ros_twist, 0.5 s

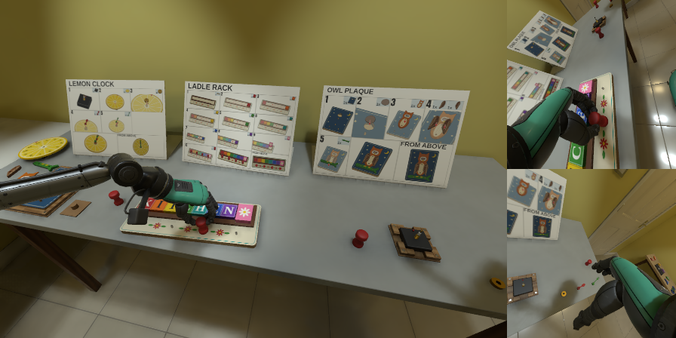R 421 -412 270, -1 0 -100, 69 -72 -1, 96, tips 15 -12 123, 21 106 124, 4 106 125, -13 107 122, -28 104 102. L 444 230 58, 4 4 -100, -51 86 1, 18, tips 14 -32 123, 24 -66 125, 6 -63 123, -10 -42 56, -22 -41 51. Base. Head 11 32. Camera 148 18 495, 76 17 -63, 20 -98 -3

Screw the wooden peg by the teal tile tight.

right_twist: {linear: {x: 0.000, y: 0.000, z: 0.000}, angular: {x: 0.00, y: 0.00, z: 0.00}}
right_gripper: {position: 0.096}
right_thumb: {thumb_x: 0.000, thumb_y: 0.000, thumb_z: 0.000}
right_index: {index_x: 0.000, index_y: 0.000, index_z: 0.000}
right_middle: {middle_x: 0.000, middle_y: 0.000, middle_z: 0.000}
right_ring: {ring_x: 0.000, ring_y: 0.000, ring_z: 0.000}
right_little: {little_x: 0.000, little_y: 0.000, little_z: 0.000}
left_twist: {linear: {x: -0.001, y: -0.006, z: 0.000}, angular: {x: 0.04, y: 0.05, z: -1.95}}
left_gripper: {position: 0.003}
left_thumb: {thumb_x: 0.000, thumb_y: 0.000, thumb_z: 0.000}
left_index: {index_x: 0.000, index_y: 0.000, index_z: 0.000}
left_middle: {middle_x: 0.000, middle_y: 0.000, middle_z: 0.000}
left_ring: {ring_x: 0.000, ring_y: 0.000, ring_z: 0.000}
left_little: {little_x: 0.000, little_y: 0.000, little_z: 0.000}
cmd_vel: {linear: {x: 0.000, y: 0.000}, angular: {z: 0.000}}
head: {pan: 0.00, tilt: 0.00}
